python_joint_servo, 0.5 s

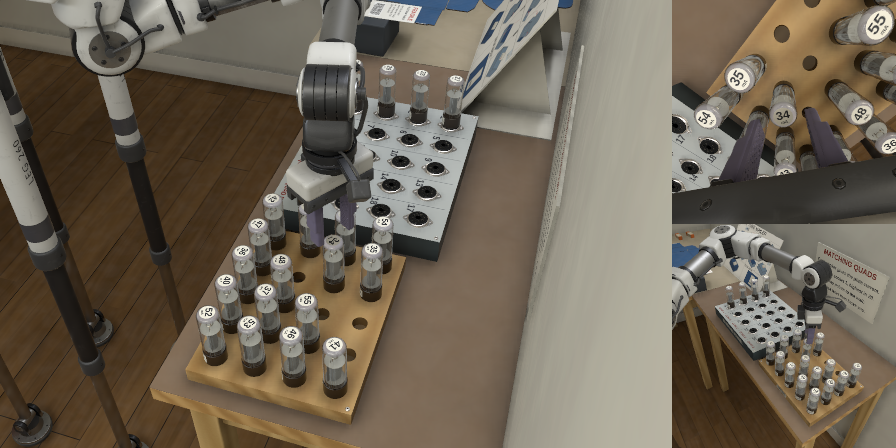R joints -35 102 86 113 78 89 136, 656 -176 140, 1 -1 -100, -57 -82 0, 42. Torso joints 613. Base. Camera 879 -885 861, -21 69 -69, 96 28 -1
arm.servo_j([-0.605, 1.773, 1.499, 1.976, 1.367, 1.548, 2.378])
arm.gripper.move(0.042)
torso.move(0.613)
base.move(0.000, 0.000, 0.000)

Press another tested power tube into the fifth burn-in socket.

arm.servo_j([-0.602, 1.702, 1.610, 1.995, 1.476, 1.474, 2.367])
